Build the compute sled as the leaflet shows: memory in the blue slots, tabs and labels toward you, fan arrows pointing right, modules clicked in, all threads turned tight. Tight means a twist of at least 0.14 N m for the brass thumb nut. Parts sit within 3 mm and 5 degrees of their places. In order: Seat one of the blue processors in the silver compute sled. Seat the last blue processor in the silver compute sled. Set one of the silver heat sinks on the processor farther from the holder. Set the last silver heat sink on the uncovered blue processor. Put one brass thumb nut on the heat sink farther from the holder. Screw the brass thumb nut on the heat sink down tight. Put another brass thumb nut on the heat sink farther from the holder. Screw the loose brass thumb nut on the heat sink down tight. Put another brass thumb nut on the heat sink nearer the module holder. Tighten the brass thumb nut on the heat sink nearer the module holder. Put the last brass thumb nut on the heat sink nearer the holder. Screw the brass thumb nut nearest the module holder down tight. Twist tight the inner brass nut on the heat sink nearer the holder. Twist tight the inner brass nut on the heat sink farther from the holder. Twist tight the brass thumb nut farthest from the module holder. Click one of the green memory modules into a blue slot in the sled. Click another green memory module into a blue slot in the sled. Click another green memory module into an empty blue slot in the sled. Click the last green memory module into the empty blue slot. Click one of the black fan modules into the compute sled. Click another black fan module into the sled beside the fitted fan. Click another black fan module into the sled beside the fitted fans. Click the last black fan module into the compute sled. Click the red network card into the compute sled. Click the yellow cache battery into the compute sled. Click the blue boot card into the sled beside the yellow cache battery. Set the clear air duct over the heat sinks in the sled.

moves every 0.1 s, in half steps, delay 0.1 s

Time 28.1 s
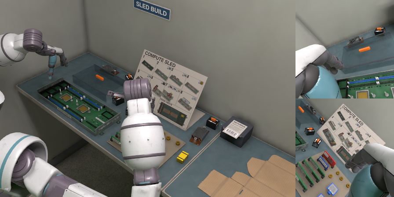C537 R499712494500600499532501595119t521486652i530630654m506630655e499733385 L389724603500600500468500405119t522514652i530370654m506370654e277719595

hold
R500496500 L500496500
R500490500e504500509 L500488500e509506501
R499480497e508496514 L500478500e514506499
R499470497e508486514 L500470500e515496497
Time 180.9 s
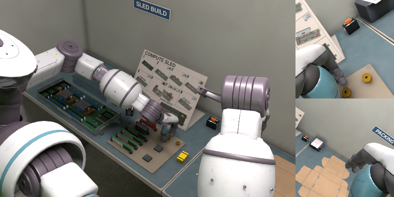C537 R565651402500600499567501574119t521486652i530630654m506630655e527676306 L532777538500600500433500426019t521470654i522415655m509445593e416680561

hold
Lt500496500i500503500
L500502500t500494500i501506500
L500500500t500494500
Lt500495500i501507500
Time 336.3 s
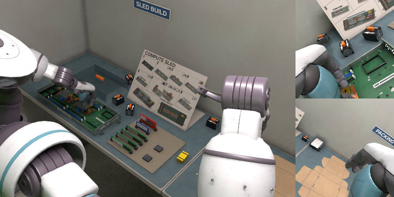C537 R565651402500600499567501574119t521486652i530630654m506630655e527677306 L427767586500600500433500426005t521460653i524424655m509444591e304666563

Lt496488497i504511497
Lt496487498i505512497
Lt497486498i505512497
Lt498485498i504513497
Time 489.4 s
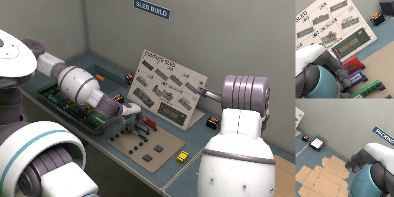C537 R565651402500600499567501574119t521486652i530630654m506630655e527677306 L490766546511598514435518426013t521458653i534426655m509425654e370686574

L503508495
L506516490502500501500
L506520490
L506520494
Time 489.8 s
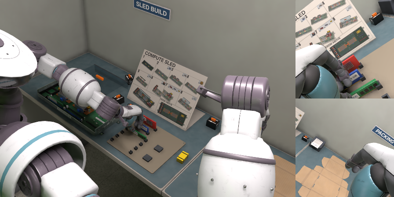C537 R565651402500600499567501574119t521486652i530630654m506630655e527677306 L491769545511598514435518427013t521458653i534426655m509425654e371687574

L504518498
L500516500
L500512500
L500508500
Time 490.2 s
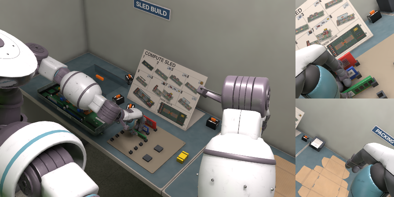C537 R565651402500600499567501574119t521486652i530630654m506630655e527677306 L492773544511598514435518427013t521458653i534426655m509425654e372690573

hold
hold
hold
Lt500498500i500503500m500503500
Lt500496500i500505500m500504500
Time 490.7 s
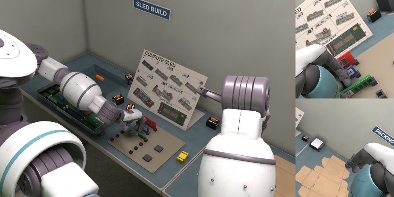C537 R565651402500600499567501574119t521486652i530630654m506630655e527677306 L492773544511598514435518427012t521458653i534426655m509425654e372691573

Li500505500m500504500
Lt500496500i500505500m500504500
Lt500497501i500501500m500504501
Lt500501500m500504500
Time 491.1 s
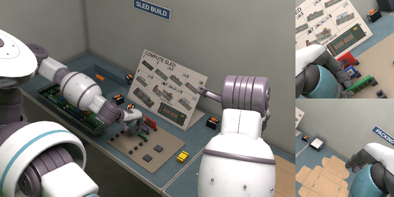C537 R565651402500600499567501574119t521486652i530630654m506630655e527677306 L492773544511598514435518427004t521455653i534430655m509430654e372691573

Lt501491497i499506498m500504498
Lt502480492i497512496m499508495
Lt503471488i497516494m499512493
Lm499512493
Li497516493m499513493
Li496515494
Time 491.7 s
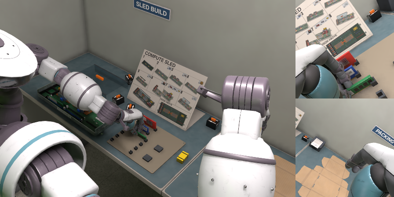C537 R565651402500600499567501574119t521486652i530630654m506630655e527677306 L492773544511598514435518427000t522452652i534432655m509432654e372691573

hold
hold
L500492500
L500480500e501484503
L500464500e500476504
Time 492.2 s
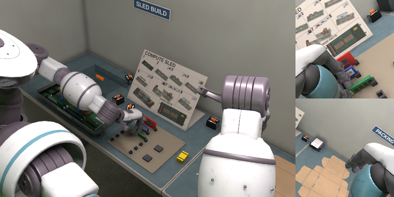C537 R565651402500600499567501574119t521486652i530630654m506630655e527677306 L492773544511598514435518427000t521452652i534432655m510432654e372691573

L500456500e497474505
L500464500e497480505
L500474500e498486503
hold
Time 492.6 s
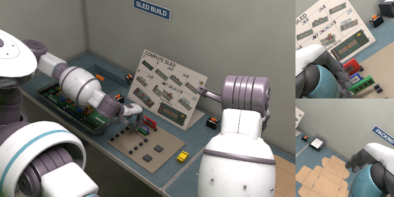C537 R565651402500600499567501574119t521486652i530630654m506630655e527677306 L492764544511598514435518427000t521452652i534432655m510432654e372686574

hold
L500500500
hold
L500498500
L494490503
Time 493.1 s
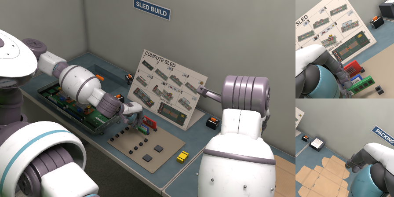C537 R565651402500600499567501574119t521486652i530630654m506630655e527677306 L492763544511598514435518427000t521452652i534432655m510432654e372685574

L484480507
L463478516
L441484526497500501500e431478507
L422492536496500502500e410478503
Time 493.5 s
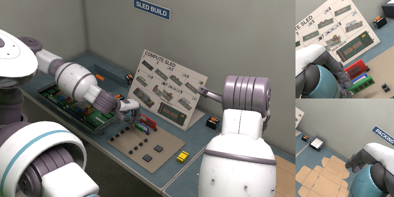C537 R565651402499600499567501574119t521486652i530630654m506630655e527677306 L486759547511598514434518427000t521452652i534432655m510432654e367683575

L412496539e396480500
L408500539497500501500e390484494
L410500540496500502500e389482489
L410498540e390482483
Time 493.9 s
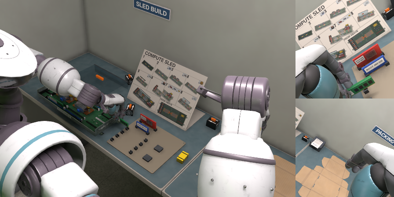C537 R565651402499600499567501574119t521486652i530630654m506630655e527677306 L467759555510599512434516426000t521452653i534432655m510432654e345679575

L410498540496500502500e389482475
L407502541e390484471
L409498542e391482465
L410500540498500503500e396484461
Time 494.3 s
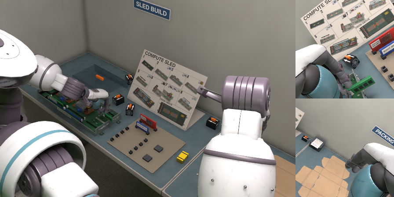C537 R565651402499600499567501574119t521486652i530630654m506630655e527677306 L447759564508599511434513426000t521452652i534432655m510432654e321675570

L410496540496500502500e400482454
L410500540496500502500e402482450
L410500540
L410502540499500502500
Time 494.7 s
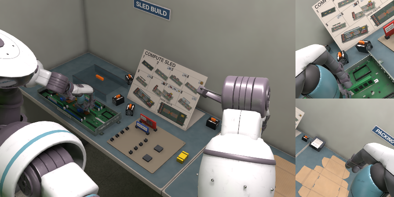C537 R565651402499600499567501574119t521486652i530630654m506630655e527677306 L427758572507599509434511426000t521452652i534432655m510432654e298671560

L411510538496500502500
L424522535
L440532528
L465534517499500502500
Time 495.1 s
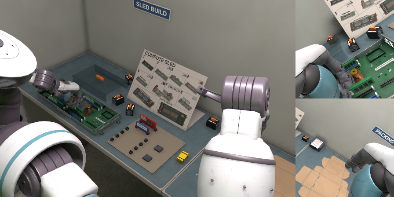C537 R565651402500600499567501574119t521486652i530630654m506630655e527677306 L409762580506600507433509426000t521452652i534432655m510432654e281669548

L487530506
L502518501
hold
hold
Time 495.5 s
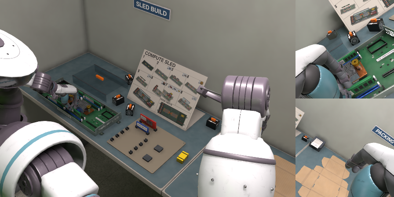C537 R565651402500600499567501574119t521486652i530630654m506630655e527677306 L407767581505600507433509426000t521452652i534432655m510432654e280670546

hold
L498500499
hold
L498500499
hold
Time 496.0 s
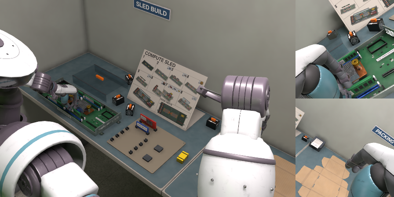C537 R565651402500600499567501574119t521486652i530630654m506630655e527677306 L406767581505600507433509426000t521452652i534432655m510432654e280670546

hold
hold
L499502502
L501508503500498500500
L502512501500496500500
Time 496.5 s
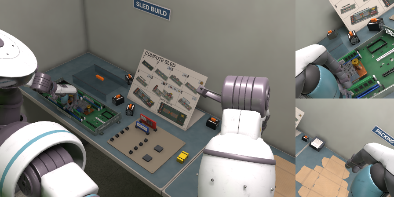C537 R565651402500600499567501574119t521486652i530630654m506630655e527677306 L406767581505600507433509426000t521452652i534432655m510432654e279670546

L501512498
L500510500500498500500
L500510500
L500510500
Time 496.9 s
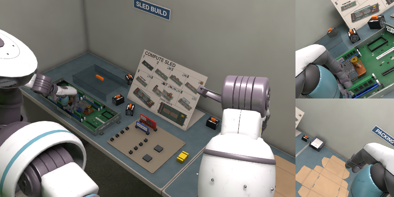C537 R565651402500600499567501574119t521486652i530630654m506630655e527677306 L406770582505600507435508425000t521452652i534432655m510432654e281670547

L500510500
L500508500
L500508500
L500508500
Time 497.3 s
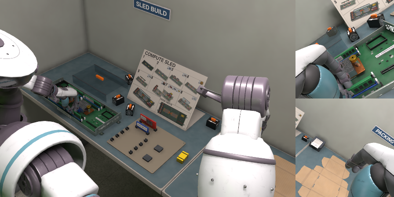C537 R565651402500600499567501574119t521486652i530630654m506630655e527677306 L406771581505600507435509425000t521452652i534432655m510432654e281671548

L500506500
L500506500
hold
hold
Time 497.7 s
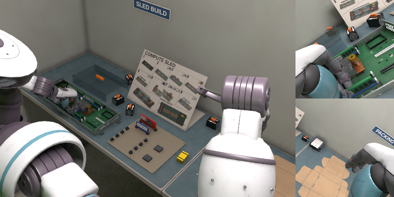C537 R565651402500600499567501574119t521486652i530630654m506630655e527677306 L406772581505600507435509425000t521452652i534432655m510432654e282671548

L500506500
Lt504473488m498513493
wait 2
L499510502
L499516502
L498520499
L497524501
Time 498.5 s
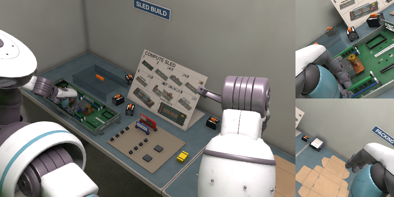C537 R565651402500600499567501574119t521486652i530630654m506630655e527677306 L407773581505600507435509425000t521452652i534432655m509432653e282671548

L497528501
L497532501
L497536501
L497538501
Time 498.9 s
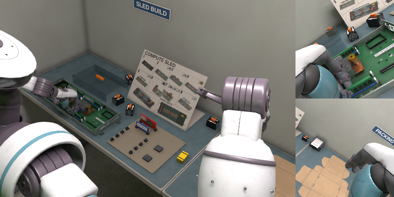C537 R565651401500600499567501574119t521486652i530630654m506630655e527677306 L407773581506600508435510425000t521452652i533432655m509432653e282671549

hold
hold
L499528502
L499518502
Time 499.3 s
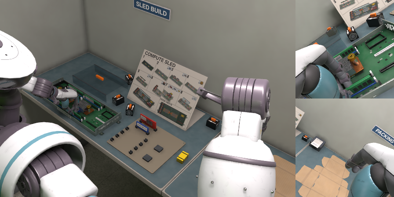C537 R565651401499600499567501574119t521486652i530630654m506630655e527677306 L407773581506600508435510425000t521452652i534432655m508432653e282672549

L499508502
L499502502
L499500502
hold
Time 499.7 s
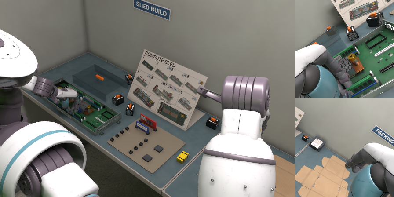C537 R565651402500600499567501574119t521486652i530630654m506630655e527677306 L406773581505600507435508425000t521452652i534432655m509432653e282672548

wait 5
L500500500
hold
hold
Lt502486495i498508497m500507497
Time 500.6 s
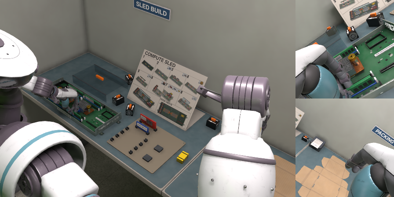C537 R565651402500600499567501574119t521486652i530630654m506630655e527677306 L406773581505600507435509425000t521452652i534432655m509432653e282671548

L500504500t500499500i500500501m500501500
Lt500501500i500499500m500499500
L498504499
L498502499t500500499i500499499m500499499
L500496500t500501500i500499500m500499500
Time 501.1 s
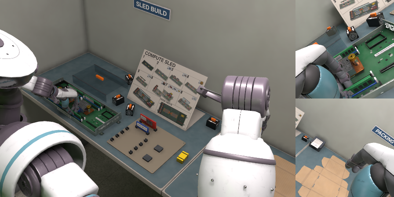C537 R565651402500600499567501574119t521486652i530630654m506630655e527677306 L406773581505600507435509425004t521454652i534430655m509430654e282671548

L500484500t500505500i500495500m500495500
L502470501500502500500t500509501i500491500m500492501
L510456506500510500500i500493500m500494501
L524452511497518501500t500503501
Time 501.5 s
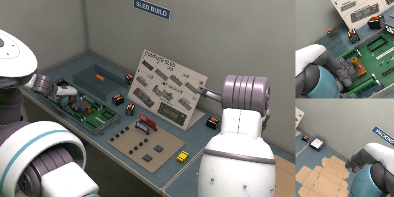C537 R565651402500600499567501574119t521486652i530630654m506630655e527677306 L407768582505600507434509425017t521461653i534424655m509424654e281671547

L536464518497528501500
L542482524499534502500
L545490526499536502500e535496527
L543494525497536501500e539492529
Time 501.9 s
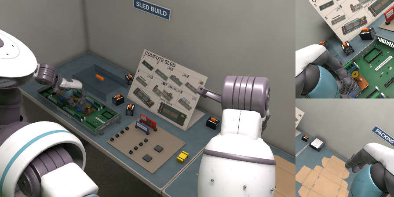C537 R565651402500600499567501574119t521486652i530630654m506630655e527677306 L414762586505600505419507442019t521462653i534422655m509422654e283670549

L543494525499536502500
L543496522499536502500
L544494523499536502500
L546494524499536502500
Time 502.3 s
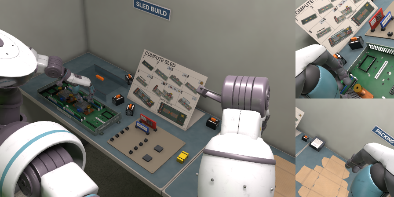C537 R565651402500600499567501574119t521486652i530630654m506630655e527676306 L424760591505600502406505466019t521462653i534422655m509422654e291668556

L546496524499536502500
L544496523501538503500
L543496525501538503500
L544496523499536502500e565500531
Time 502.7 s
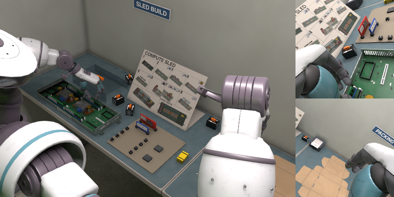C537 R565651402500600499567501574119t521486652i530630654m506630655e527676306 L434759596503600501400503493019t521462653i534422655m509422654e303668563

L544496523499536502500
L544494523501536503500
L544498523501536503500
L546496524501536503500
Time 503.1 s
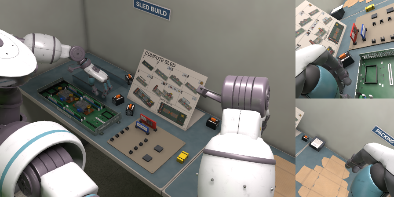C537 R565651402500600499567501574119t521486652i530630654m506630655e527676306 L443758601502600500402502520019t521462653i534422655m509422654e317669569

L544496523501536503500
L545496522502536504500e580506521
L545494522502536504500e584504519
L547494523501536503500e587508513
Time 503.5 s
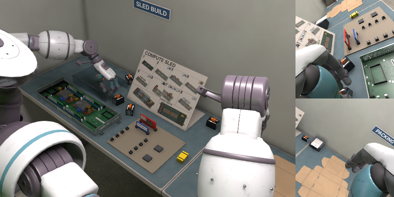C537 R565651402500600499567501574119t521486652i530630654m506630655e527676306 L453757606500600500411500547019t521462653i534422655m509422654e333672574

L546496524502536501500e589510510
L543502522502536504500
L541510521502534504500
L538518518503528502500
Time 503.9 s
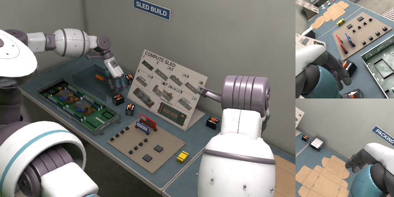C537 R565651402500600499567501574119t521486652i530630654m506630655e527676306 L463756611499600501428499569019t521462653i534422655m509422654e353674576

L524528511502518501500
L510528506502510501500
L502518504
hold
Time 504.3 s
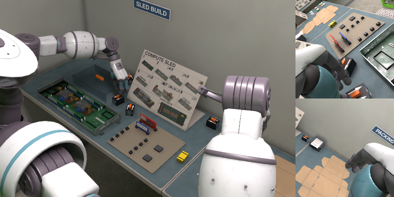C537 R565651402500600499567501574119t521486652i530630654m506630655e527677306 L468762613499600502437498577019t521462653i534422655m509422654e366679575

hold
hold
L494510494499500502500
L489518491
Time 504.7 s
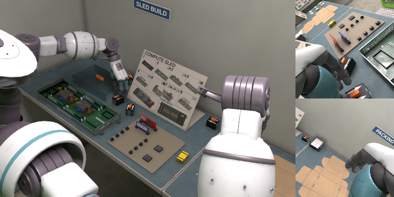C537 R565651402500600499567501574119t521486652i530630654m506630655e527677306 L467762613499600503437497577019t521462653i534422655m509422654e366679575

L488524493e493504500
L493520496
L497518498
L498518499
